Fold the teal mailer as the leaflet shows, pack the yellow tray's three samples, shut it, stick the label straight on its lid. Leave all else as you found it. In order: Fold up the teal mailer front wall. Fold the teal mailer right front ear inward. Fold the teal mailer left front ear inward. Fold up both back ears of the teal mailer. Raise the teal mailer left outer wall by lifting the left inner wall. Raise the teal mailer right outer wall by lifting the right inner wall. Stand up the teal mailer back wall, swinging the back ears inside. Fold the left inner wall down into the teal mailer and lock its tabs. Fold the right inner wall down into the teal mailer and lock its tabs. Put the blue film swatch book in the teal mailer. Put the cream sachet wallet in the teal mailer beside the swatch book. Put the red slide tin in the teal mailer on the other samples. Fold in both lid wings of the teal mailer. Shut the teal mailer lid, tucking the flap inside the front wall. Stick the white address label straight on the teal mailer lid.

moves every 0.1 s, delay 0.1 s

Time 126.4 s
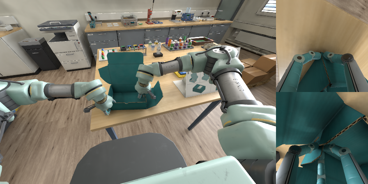C546 R507619357495594534401500485027t500475646i515511646m482508646e578544330 L456625332498596527411486543007t500513644i509494643m491496642e391556294 E489546

Rt500499501i506502501 Lt501478486
Rt500503501
Lt501478486m509505495
Ri501500500
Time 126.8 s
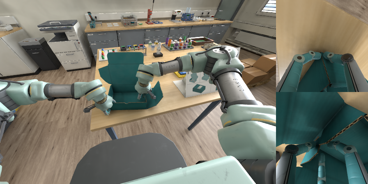C546 R507619357495594534401500485034t500474647i521513646m479512646e578544330 L456625332498596527411486543007t500513643i509494642m491496642e391556294 E489546

hold
Lt501478486i480522480m509504496
Lt501478486m508504496
R500494499499500501500 Lt501478485i481522479
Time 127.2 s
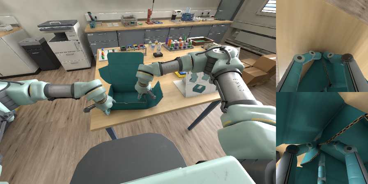C546 R507619357495594534401500485034t500475647i521513646m478512646e578544330 L456625332498596527411486543005t500511643i508498642m489495643e391556294 E489546

R501475499496500503500 Lt501479486i482518481m511506494
R498455499493501506500 Lt501481487i483515483m514507492
R486445498490501509500 Lt501481487
R471450496489501510500 Lt501481487i483514483
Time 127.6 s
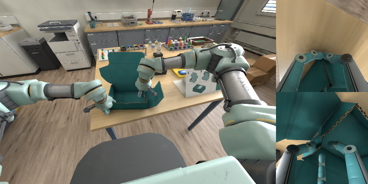C546 R507609357491595528401495486034t500475647i521513646m478512646e581540329 L456625332499596527411486543005t500510642i507500641m488495643e391556294 E489546

R453467495488501510500 Lt501481487i483514484
R440482494489501509500 Lt501481487
R433493493488501509500 Lt501481487m514508492
R430497493489501510500 Lt501481487
